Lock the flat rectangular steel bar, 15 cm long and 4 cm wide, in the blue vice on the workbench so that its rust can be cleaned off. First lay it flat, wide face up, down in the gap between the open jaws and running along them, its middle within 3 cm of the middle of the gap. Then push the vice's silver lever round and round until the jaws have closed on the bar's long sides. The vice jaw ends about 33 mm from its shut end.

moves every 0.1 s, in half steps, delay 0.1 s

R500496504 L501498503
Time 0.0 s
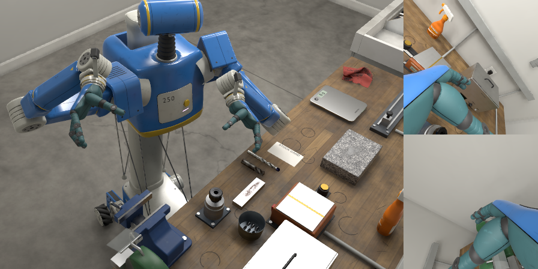C543 R452684454566505425427530439096t515488623i521606624m504606625e381732517 L547732502466508406414457527096t515512623i521394624m504394625e591778579

R500492504 L501494503
R501484503e500488500 L500486504e500488500
R502474504e500476500 L500474504e500476500
R501462505e500466500 L500462504e500466500
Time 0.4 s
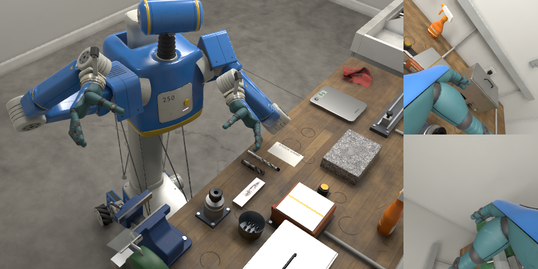C543 R452682454566505425427531439096t515488623i521606624m504606625e381730517 L547730501466508406414457527096t515512623i521394624m504394625e591777579

R500452504e500456500 L500452504e499458497
R500442504e502448501 L501444503e499450495
R500448504e502454501 L501450503e499454497
R501454505e500458500 L501454503e500458500
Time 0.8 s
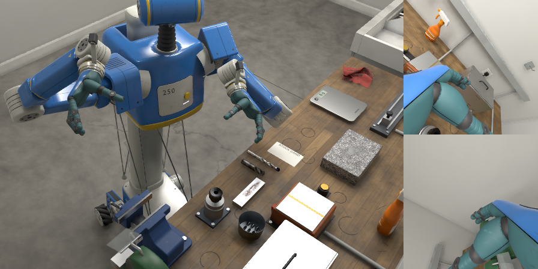C543 R451672454566505425427531439096t515488623i521606624m504606625e381721517 L547720501466508406414457527096t515512623i521394624m504394625e591768578

R502454504e500458500 L501454503e500458500
R501456503e500460500 L500456504e500460500
R500456504e499460502 L501456505e500460500
R500458504e500462500 L502458504e499462502
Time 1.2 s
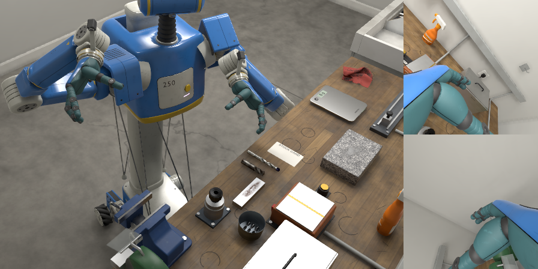C543 R452662454566505425427531439096t515488623i521606624m504606625e381710517 L547710502466508406414457527096t515512623i521394624m504394625e591756578

R501458505e500462500 L501458503e499460502
R502454504e500456500 L501454503e500456500
R501454503e500456500 L500454504e500456500
R500452504e500458500 L500454504e500456500
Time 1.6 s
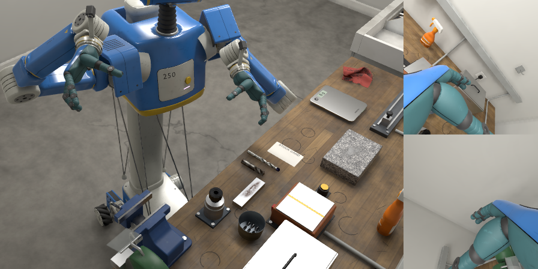C543 R452654454566505425427531439096t515488623i521606624m504606625e381703517 L547702501466508406414457527096t515512623i521394624m504394625e591749578

R500454504e500460500 L500456504e500460500
R500456504e500460500 L501456503e500460500
R501456505e500458500 L501456503e500460500
R501458505e500462500 L502458504e499462502
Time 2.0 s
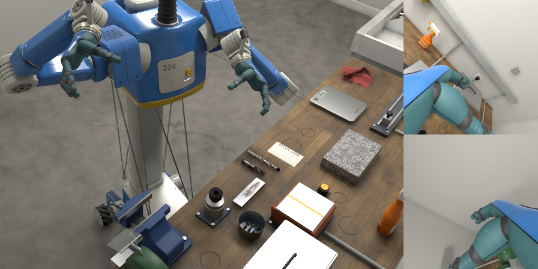C543 R451645454566505425427531439096t515488623i521606624m504606625e381694517 L547693501466508406414457527096t515512623i521394624m504394625e591740578

R502464504e498468499 L501466505e501466505
R501478503e498480499 L500478504e500478507
hold
hold
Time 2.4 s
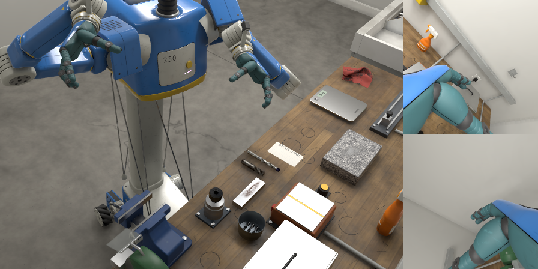C543 R452639454566505425427531439096t515488623i521606624m504606625e381687517 L547687502466508406414457527096t515512623i521394624m504394625e591733579

hold
hold
R501494505
B499499500
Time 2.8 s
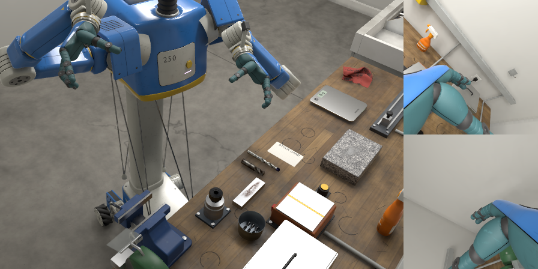C543 R452639454566505425427531439096t515488623i521606624m504606625e381687517 L547687501466508406414457527096t515512623i521394624m504394625e591733579

B492492500
B482482500
B476475500
B477477500
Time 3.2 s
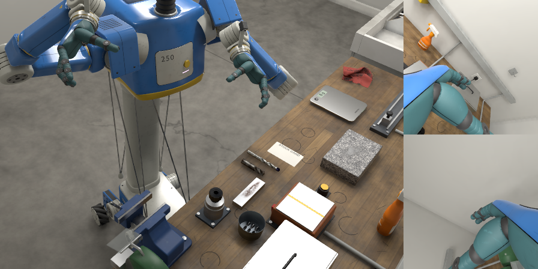C543 R446639456566506425427530439096t515488623i521606624m504606625e372687518 L541688504466507406414456527096t515512623i521394624m504394625e582733580

B486486500
hold
hold
hold
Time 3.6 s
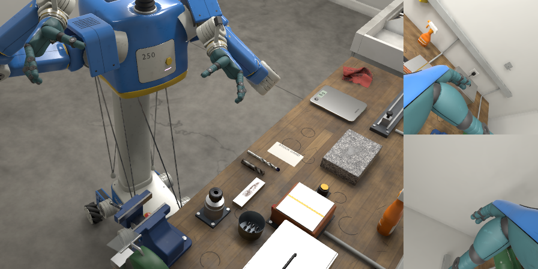C543 R432640456566504425428532439096t515488623i521606624m504606625e367687519 L528686503466508406413458527096t515512623i521394624m504394625e576733581

hold
hold
hold
hold
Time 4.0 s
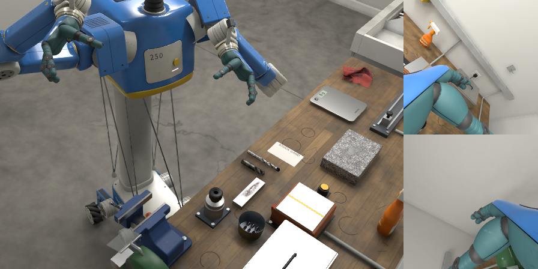C543 R441639458566506425427530439096t515488623i521606624m504606625e368686519 L536687505466507406414457527096t515512623i521394624m504394625e578733582

hold
hold
hold
hold
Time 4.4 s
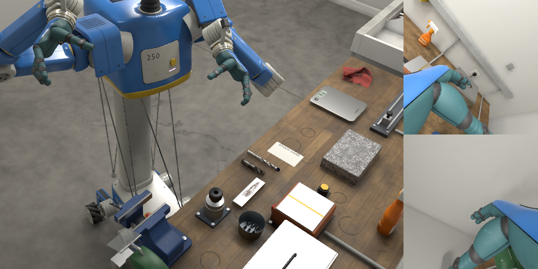C543 R437640455566505425427531439096t515488623i521606624m504606625e367687519 L533687503466508406414457527096t515512623i521394624m504394625e577733581

Re508510486 L503496511
R499494509e513520478
Re517520475
Re518522473
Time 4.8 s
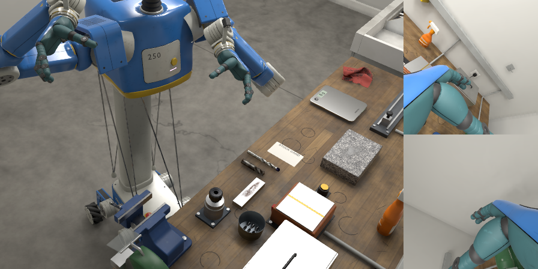C543 R438639457566505425427530439096t515488623i521606624m504606625e369688517 L533687504466507406414457527096t515512623i521394624m504394625e577733581

Re522522471
Re525526468
Re528526468
R503496506t500503501i500497501m500496500e530522469
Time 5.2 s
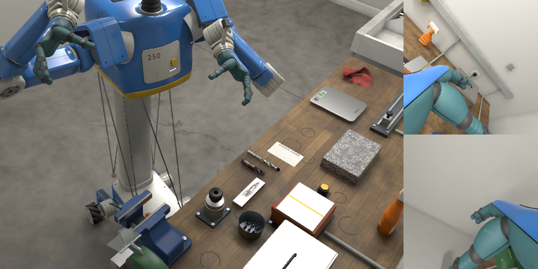C543 R437639456566505425427531439096t515488623i521606624m504606625e375694509 L533687504466508406414457527096t515512623i521394624m504394625e577733581

R521508500498494503500t500512501i500488501m500488500e527524474
R543524493497486510500m500488500e516526484
R566538485495478516500t500512500i500489500m500488500
R580548482494472518500t500511500i500490500m500488500
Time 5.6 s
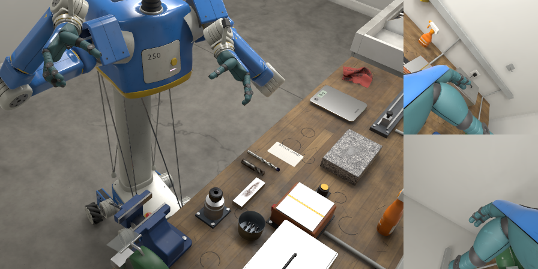C543 R444643455570508429430526433080t515499624i521594626m504595625e378698505 L533687504466508406414457527096t515512623i521394624m504394625e577733581

R587554486493468519500t500503500i500498500m500499500
R589558489493468519500t500515500i500490500m500495500
R586560495493470519500t500504500i500496500m500496500
R586562499493470519500t500503500
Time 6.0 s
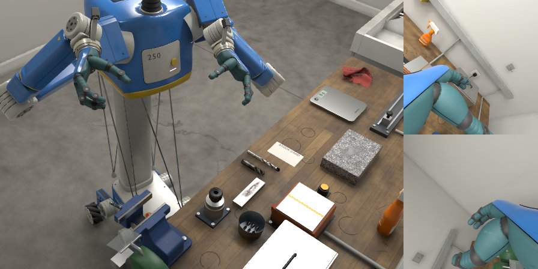C543 R463656452583516446444514418060t515511625i521585626m504588625e381705503 L533687504466508406414457527096t515512623i521394624m504394625e577733581

R586562504495470520500t500506499i500495499
R586564508495470520500t500499500i500500499m500499500e514518492
R582566510493470519500i500501500
R579568516494470518500
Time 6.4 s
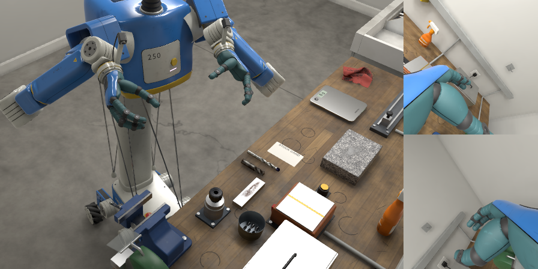C543 R484673453590529467465502406056t515512624i521582625m504584625e386712500 L533687504466508406414457527096t515512623i521394624m504394625e577733581

R579570520494470518500
R576570521494472518500
R576574524494472518500
R574572527494472518500
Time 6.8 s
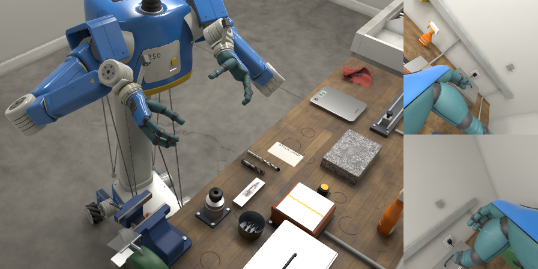C543 R499688456591539483483495402058t515511625i521583625m504584625e390716498 L533687504466508406414457527096t515512623i521394624m504394625e577733581

R572574531494472518500
R569576533494474518500e531520490
R566576534494474518500
R564578537494474518500
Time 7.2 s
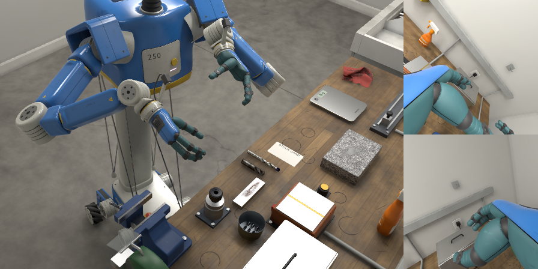C543 R516708464586552501507490401058t515511625i521583625m504584625e399723496 L533687504466508406414457527096t515512623i521394624m504394625e577733581

R563578539494474518500
R562578541495474516500
R559580541495474516500
R558578543495476516500
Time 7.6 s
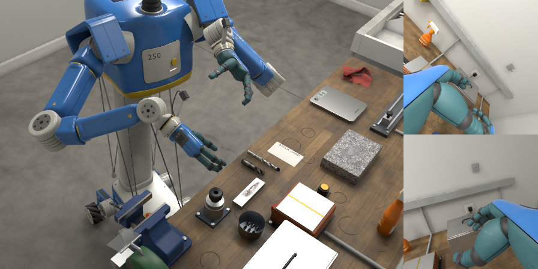C543 R529726472577562515528489405058t515511625i521583625m504584625e407729494 L533687504466508406414457527096t515512623i521394624m504394625e577733581

R556580544494476518500e543516493
R555582548494476518500
R553580549495476516500
R551582548495476516500
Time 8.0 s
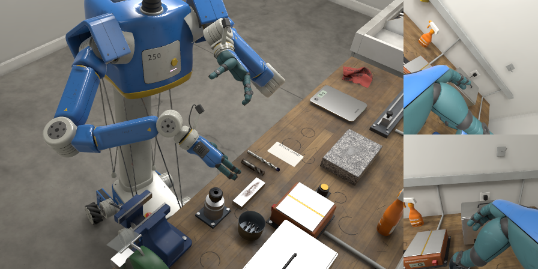C543 R541745482564572526546490412058t515511625i521583625m504584625e417734494 L533687504466508406414457527096t515512623i521394624m504394625e577733581

R548582549495476516500
R549584551495476516500
R546584552496478514500e554516506
R546584552496478514500
